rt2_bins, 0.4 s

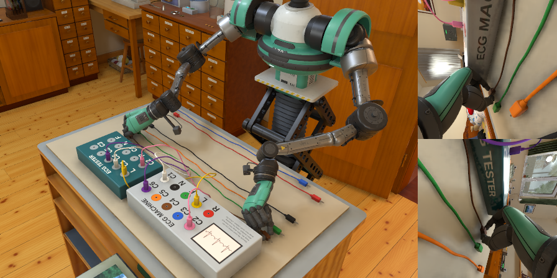R 590 -305 844, -2 -69 -72, 100 -3 0, 3, tips 16 33 123, 16 59 124, 6 43 65, -10 40 58, -21 39 53. L 618 359 845, 10 68 -73, -99 13 -1, 5, tips 16 -32 124, 16 -61 125, 7 -44 66, -10 -41 59, -22 -41 54. Camera 1235 738 1613, -60 -58 -55, -70 71 2

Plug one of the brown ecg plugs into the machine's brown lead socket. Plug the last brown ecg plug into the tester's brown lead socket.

0 127 129 128 127 128 119 246 127 127 129 128 127 129 128 129 131 128 129 131 128 128 130 127 127 128 127 128 138 221 128 131 129 127 126 129 128 128 133 128 129 132 128 129 132
